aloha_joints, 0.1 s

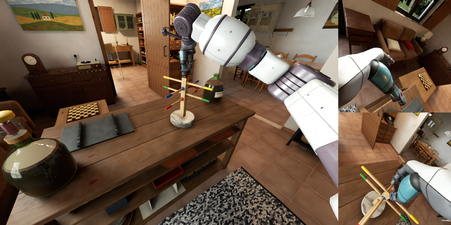R joints 125 54 -67 91 53 -107 73, 833 -432 343, 1 1 -100, 65 -76 0, 25, tips 21 35 153, 34 80 154, 8 82 153. L joints 56 53 24 127 43 -105 112, 649 533 358, 78 -36 -51, -22 -92 31, 119, tips 21 14 152, 30 -130 154, 6 -130 154. Torso joints 334. Base. Camera 245 -39 524, 75 -37 -55, -44 -90 0
[0.973, 0.930, 0.423, 2.224, 0.756, -1.827, 1.951, 1.00, 0.021, 0.014, 0.152, 0.030, -0.130, 0.154, 0.006, -0.130, 0.154, 2.185, 0.938, -1.164, 1.585, 0.922, -1.867, 1.276, 0.21, 0.021, 0.035, 0.153, 0.034, 0.080, 0.154, 0.008, 0.082, 0.153, 0.334, 0.000, 0.000, 0.000]

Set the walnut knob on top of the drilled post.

[0.975, 0.931, 0.424, 2.224, 0.758, -1.827, 1.950, 1.00, 0.021, 0.013, 0.152, 0.030, -0.130, 0.154, 0.006, -0.130, 0.154, 2.237, 0.888, -1.238, 1.532, 0.909, -1.982, 1.453, 0.09, 0.024, 0.068, 0.141, 0.031, 0.066, 0.150, 0.008, 0.066, 0.148, 0.333, 0.000, 0.000, 0.000]
